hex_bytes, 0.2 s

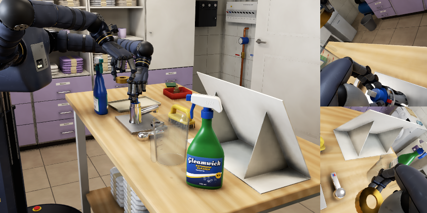R -136 260 1198, 0 100 0, 90 0 -44, 47, tips 15 14 125, 24 76 125, 6 75 126, -10 43 56, -22 42 51. L -106 385 1354, 0 100 0, 25 0 97, 21, tips 16 -28 124, 24 -62 126, 6 -64 125, -10 -43 56, -22 -42 51. Base. Camera 1382, 0 30 96, 100 0 0

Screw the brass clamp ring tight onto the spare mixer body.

800800800800800800AA8800800800800800800800800800800800800800800800800800800800800800B2B7FF82D7FE8017B88017FE7DD7FF8058148287FB80D834800800800
